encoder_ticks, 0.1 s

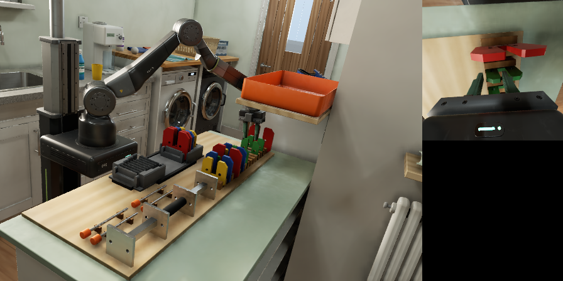R joints -51 56 59 -7 61 144, 539 455 88, 12 -1 -99, 99 0 12, 42. Torso joints 517. Base. Camera 1011 -914 573, -41 84 -35, 87 48 14
1466,2683,2720,1973,2742,3687,42,517,0,0,2048

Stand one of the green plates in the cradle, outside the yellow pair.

1466,2688,2725,1972,2732,3689,22,518,0,0,2048
